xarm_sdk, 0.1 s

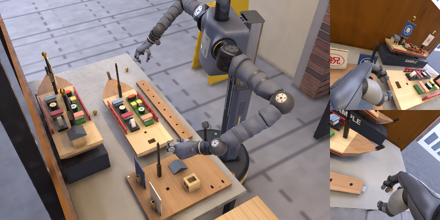R 429 -300 114, 0 0 -100, 100 0 0, 30, tips 15 24 124, 24 69 125, 6 70 125, -10 40 66, -21 39 60. L 362 452 152, 30 -81 -50, -94 -34 0, 28, tips 15 -25 124, 24 -68 125, 6 -69 125, -10 -40 66, -22 -39 59. Base. Camera 532 1384 1205, -10 -73 -67, -99 15 -1
right.set_servo_cartesian([429.4, -299.8, 114.1, 179.8, -0.1, 89.9])
right.set_gripper_position(270)
right.move_thumb(15.2, 24.0, 124.4)
right.move_index(23.7, 69.3, 125.1)
right.move_middle(6.0, 69.6, 125.3)
right.move_ring(-9.8, 40.3, 65.9)
right.move_little(-21.5, 38.9, 59.6)
left.set_servo_cartesian([361.5, 452.4, 151.6, -179.5, -59.8, -70.6])
left.set_gripper_position(251)
left.move_thumb(14.6, -24.9, 124.5)
left.move_index(23.8, -67.9, 125.3)
left.move_middle(6.3, -68.6, 125.2)
left.move_ring(-10.1, -40.1, 65.9)
left.move_little(-21.8, -39.4, 59.1)
base.move(0.0, 0.0, 0.0)

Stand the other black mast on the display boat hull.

right.set_servo_cartesian([430.0, -299.8, 113.5, 179.9, -0.1, 89.9])
right.set_gripper_position(274)
right.move_thumb(15.3, 23.7, 124.4)
right.move_index(23.8, 69.8, 125.2)
right.move_middle(5.9, 69.7, 125.2)
right.move_ring(-10.6, 40.3, 65.9)
right.move_little(-21.3, 38.9, 60.2)
left.set_servo_cartesian([375.6, 501.0, 137.3, -180.5, -59.9, -69.2])
left.set_gripper_position(248)
left.move_thumb(14.7, -24.9, 124.5)
left.move_ring(-10.2, -40.7, 65.8)
left.move_little(-20.7, -39.3, 59.0)
